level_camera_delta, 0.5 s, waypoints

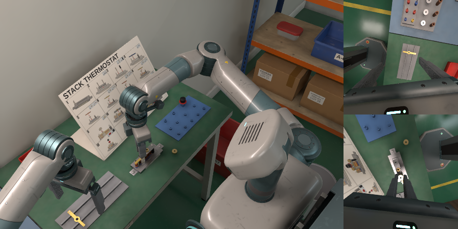R -117 948 678, 0 100 0, 39 0 -92, 18. L -272 855 438, 0 100 0, -94 0 35, 128. Base. Camera 1026, -1 74 67, 100 1 0

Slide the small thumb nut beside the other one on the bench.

R500492500500500500493 L500500500 B500500500
